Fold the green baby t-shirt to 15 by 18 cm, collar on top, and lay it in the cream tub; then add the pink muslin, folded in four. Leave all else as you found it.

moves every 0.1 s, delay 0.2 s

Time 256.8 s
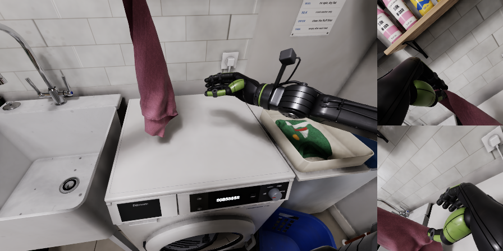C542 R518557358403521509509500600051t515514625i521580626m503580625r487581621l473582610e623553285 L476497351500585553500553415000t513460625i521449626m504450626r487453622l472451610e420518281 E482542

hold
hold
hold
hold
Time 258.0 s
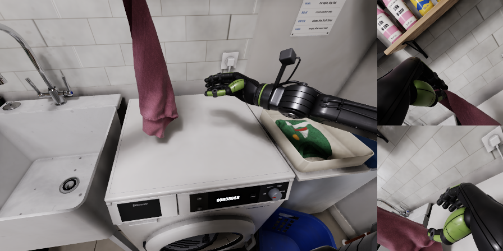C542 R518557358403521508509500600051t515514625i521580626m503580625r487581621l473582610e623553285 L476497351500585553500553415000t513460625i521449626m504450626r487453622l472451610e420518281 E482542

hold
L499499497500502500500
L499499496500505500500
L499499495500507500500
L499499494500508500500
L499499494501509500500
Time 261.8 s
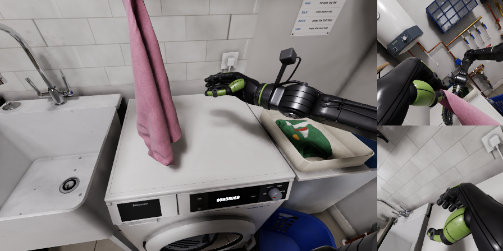C542 R518557358403521509509500600051t515514625i521580626m503580625r487581621l473582610e623553285 L482498327553585494416553509000t512460625i521449626m504449626r487453622l472451610e426524286 E482542

L500499495500507501500
L500500496500505501500
L500500496500504500500e504493498
hold
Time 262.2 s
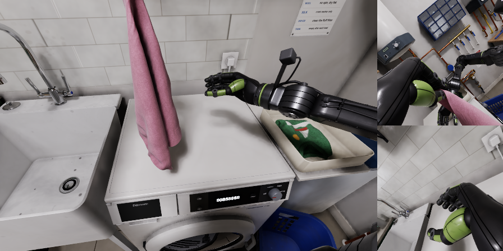C542 R518557358403521509509500600051t515514625i521580626m503580625r487581621l473582610e623553285 L482498326552585488417553519000t512460625i521450626m504449626r487453622l472451610e431521286 E482542

hold
hold
hold
hold
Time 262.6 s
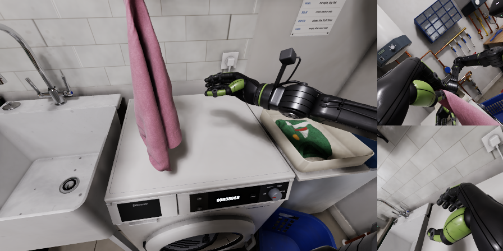C542 R518557358403521509509500600051t515514625i521580626m503580625r487581621l473582610e623553285 L482498325551585486418553521000t512460625i521450626m504449627r487453622l472451610e432519285 E482542

hold
hold
hold
hold
hold
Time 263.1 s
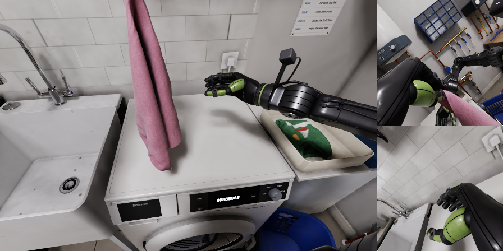C542 R518557358403521508509500600051t515514625i521580626m503580625r487581621l473582610e623553285 L482499325551585486418553521000t512460625i521450626m504449627r487453622l472451610e432519285 E482542

hold
hold
hold
hold
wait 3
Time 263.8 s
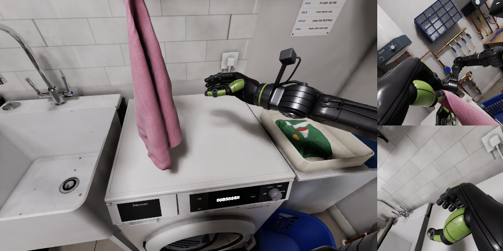C542 R518557358403521509509500600051t515514625i521580626m503580625r487581621l473582610e623553285 L482499325551585486418553521000t512460625i521450626m504449627r487453622l472451610e432519285 E482542

hold
R498501498500497500500m501499500r500499500
R498502498500494500500t500501500i500499500
R498502498500493500500m500499500
R498502497500493500500
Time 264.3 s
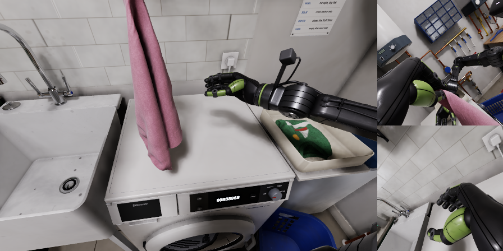C542 R518558357402521507507500600051t515514625i521580626m504580625r487580621l473582610e623553285 L482499325551585486418553521000t512460625i521450626m504449627r487453622l472451610e432519286 E482542

R498501497500493500500
R497502497500493500500
R497502497500493500500
R497502497500493499500
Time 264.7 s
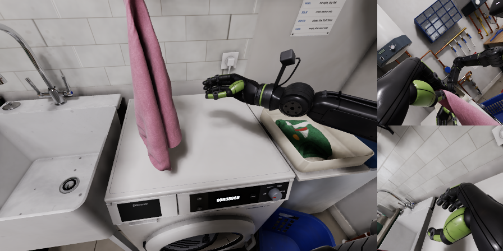C542 R517559357402521496496501600049t515515625i521579626m504579625r487580621l473582610e623552285 L482499325551585486418553521000t512460625i521450626m504449627r487453622l472451610e432519285 E482542

R497502497501491500500m500499500r500499500l500499500
R496503496501488500500
R495504495500485500500t500501500i500499500
R494504495500484500500
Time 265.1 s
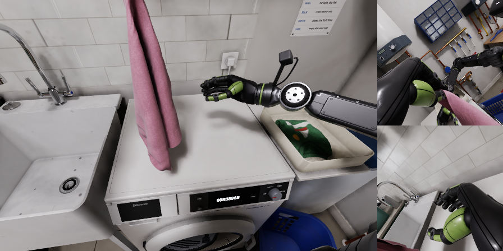C542 R517561356403521485485501599049t515515625i521579626m504579625r487580621l473582610e622554287 L482499325551585486418553521000t512460625i521450626m504449627r487453622l472451610e432519285 E482542

R494505496501484501500m500499500r500499500l500499500
R495506496501484501500
R495505496500484500500t500501500i500499500
R495505495500483500500e484514519
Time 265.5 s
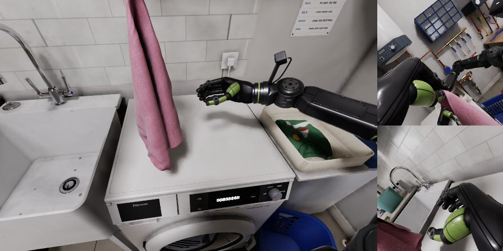C542 R515563354409521463462500593048t515515625i521578626m504578625r487579621l473581610e618557293 L482499325551585486418553521000t512460625i521450626m504449627r487453622l472451610e432519285 E482542

R495505495500484500500t500501500m500499500r500499500l500499500e483517518
R495506496500485500500e482517517
R495505496501486500500e481515517
R494505496500487500500e481514516
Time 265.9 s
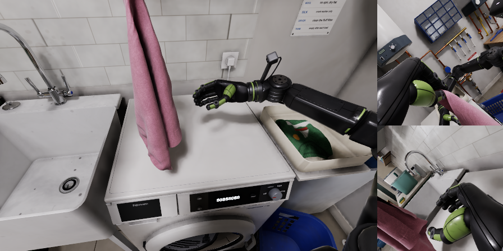C542 R513566351421520442441500580046t515516625i521577626m504577625r487578622l473580610e612563301 L482498325551585486418553521000t512460625i521450626m504449627r487453622l472451610e432519285 E482542

R495504496500488500500t500501500i500499500r500499500e481514514
R496503496500489500500e482513512
R496503496500491499500t500502500i500499500l500499500e483511511
R497502497500493499500t500501500m500499500e487508508
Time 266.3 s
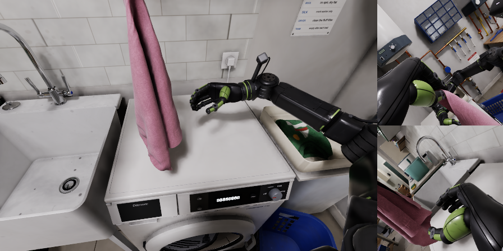C542 R512569350435520427426500567045t515516625i521577626m504577625r487577622l473579610e604569307 L482498325551585486418553521000t512460625i521450626m504449627r487453622l472451610e432519285 E482542

R498501498500495500500
hold
R499498498501499500500
R499498498
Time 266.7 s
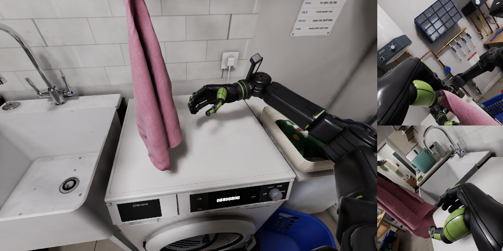C542 R511570349443521420419501558043t515518625i521576626m504576625r487577622l473579610e599573310 L482498325551585486418553521000t512460625i521450626m504449627r487453622l472451610e432519285 E482542

hold
hold
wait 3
R497498498500502500500t500501500i500499500r500499500l500499500e500505498
R495498497500505500500e503506496
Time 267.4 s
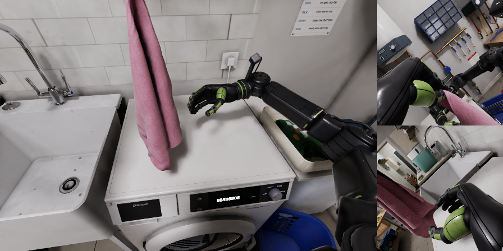C542 R511570348444521420418500557043t515518625i521576626m504576625r487577622l473579610e598572311 L482498325551585486418553521000t512460625i521450626m504449627r487453622l472451610e432519285 E482542

R494499497500507500500t500506499i500496499m500499500r500499500
R493498497500508500500t500501500i500499500m501500500r500498500l500499500
R492497496500509500500t500505499i500497500m500498500r500499500
R492498496500510500500t499499500i500501500m499500500r500499500l500499500
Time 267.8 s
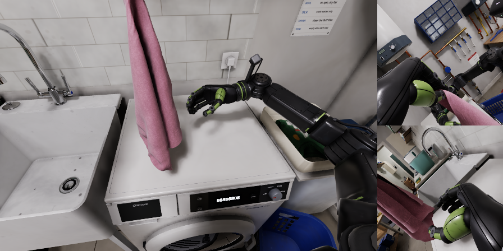C542 R509570348439521424422500563040t516520624i521574625m504575625r487576622l473578610e600574309 L482498325551585486418553521000t512460625i521450626m504449627r487453622l472451610e432519285 E482542

R492498496500511500500i499500500m500499500
R491498496500511500500t500499500i500499500r500499500l500498500
R491497496500510500500i500499500m500498500
R491498495500510500500m499500500r500499500
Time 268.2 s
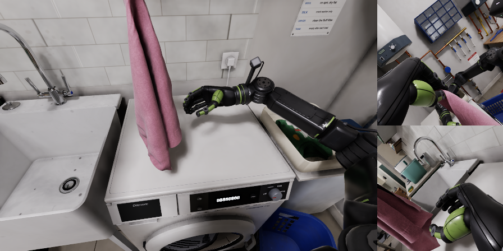C542 R506570348428521434432500573038t515521624i521574625m504574625r487574622l472577610e605573305 L482498325551585486418553521000t512460625i521450626m504449627r487453622l472451610e432519285 E482542

R492499496500509500500t500505500i500498500m500499500r500499500
R493499497500508500500t500499500i501500500m501500500r500499500l500499500
R495498497500506500500t500504500i500497500m500498500r500499500
R496498497500504500500t500498500i499500500
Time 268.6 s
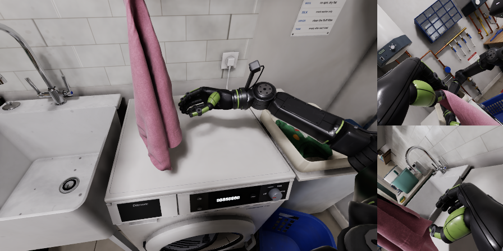C542 R502569347419521445444500583036t515522624i521572625m504573625r487573622l472575610e609572302 L482498325551585486418553521000t512460625i521450626m504449627r487453622l472451610e432519285 E482542

Rt500499500i499500500m500499500
R499498499500501500500i500501500
hold
R499499498
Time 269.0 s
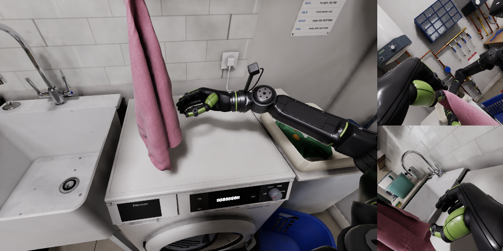C542 R500569347416520451449500586034t515523624i520571625m504572625r487572622l472574610e610571301 L482498325551585486418553521000t512460625i521450626m504449627r487453622l472451610e432519285 E482542

Rr500498500l500498500
R497498497500498500500t500505500i500497500m500499500
R495497496500495500500t500503500m500497500r500497500l500497500
R494496494500493501500t500504500m500499500
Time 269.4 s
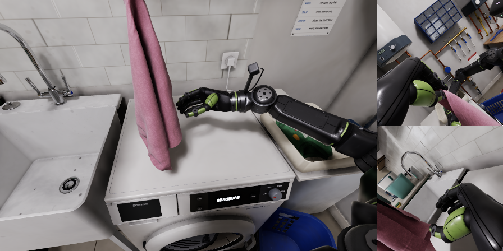C542 R500569346415520451450500586035t515522624i521571625m504572625r487571622l472573610e610571301 L482498325551585486418553521000t512460625i521450626m504449627r487453622l472451610e432519285 E482542

R493496493499493501500i500497500m500496500r500497500l500497500
R492496493499493501500t500503500m500499500
R491496493500493501500i500497500m500496500r500497500l500497500
R491497493500495501500t500502500m500499500
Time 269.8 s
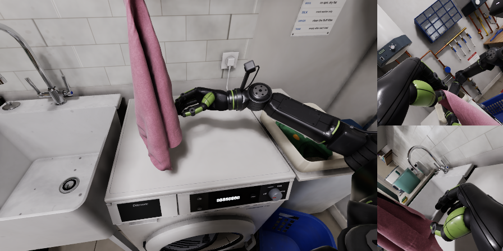C542 R498568344420519442441500581026t515527624i521567625m504568625r487568622l472570610e607572303 L482498325551585486418553521000t512460625i521450626m504449627r487453622l472451610e432519285 E482542

R491497493499497501500t500508498i500495499m500498499
R492498493t500502500i500498500m500499500
R491499492t500506499i500496499m500498500
R490499492t500499500i500501500m500500501
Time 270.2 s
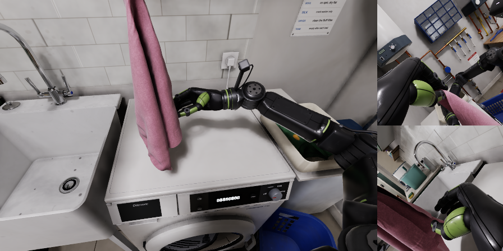C542 R494567341424517437436500577018t515532623i521563625m504566625r487566621l472568610e604574306 L482498325551585486418553521000t512460625i521450626m504449627r487453622l472451610e432519285 E482542

R489498493t500496501i500502500m500499500
R489499494i500503501
R490499494e496497504
R492499495
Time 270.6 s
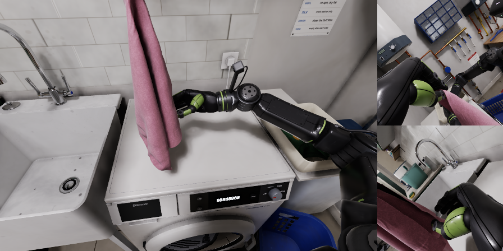C542 R490567339424517437436500577019t515531624i521564625m504565625r487566621l472568610e602575307 L482498325551585486418553521000t512460625i521450626m504449627r487453622l472451610e432519285 E482542

R494499496
hold
hold
hold
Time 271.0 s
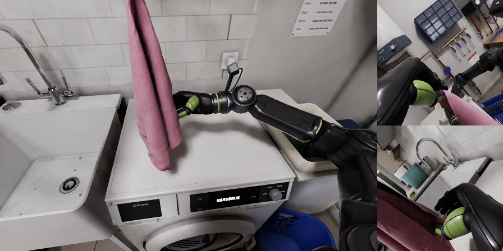C542 R487567337424517437436500577021t515529624i521565626m504565625r487566621l472568610e601574308 L482499325551585486418553521000t512460625i521450626m504449627r487453622l472451610e432519285 E482542

R497498499
R495499498
R493499498
R491499498
R490499498
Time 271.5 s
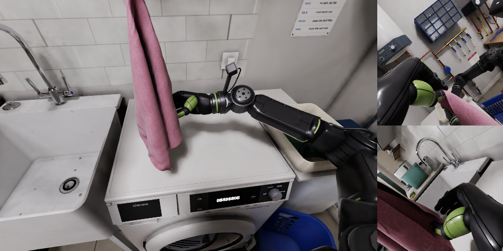C542 R486567337424517437436500577021t515529624i521565626m504565625r487566621l472568610e600574309 L482499325551585486418553521000t512460625i521450626m504449627r487453622l472451610e432519285 E482542

R490499497
R491499498
R492499498
R493499498
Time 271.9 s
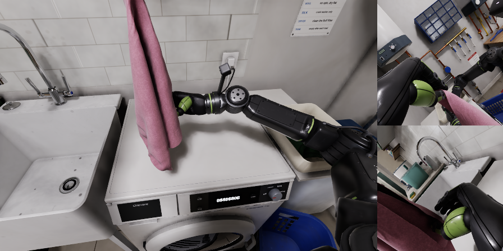C542 R482567337424517437436500577021t515529624i521565626m504565625r487566621l472568610e598575310 L482499325551585486418553521000t512460625i521450626m504449627r487453622l472451610e432519285 E482542

R495499498
R497499498
hold
hold
